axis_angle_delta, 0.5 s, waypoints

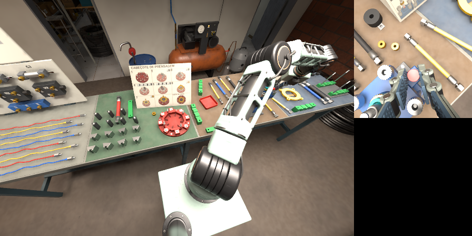R 406 -646 202, 37 -23 -90, -52 -85 0, 20. Base. Camera -11 118 705, 56 -15 -82, -26 -97 0

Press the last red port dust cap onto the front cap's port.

position: 0.1 0.0 -2.1; rotation: 0.69 0.39 0.61 1.0; gripper: 1.0
base: 0.0 -0.1 0.0
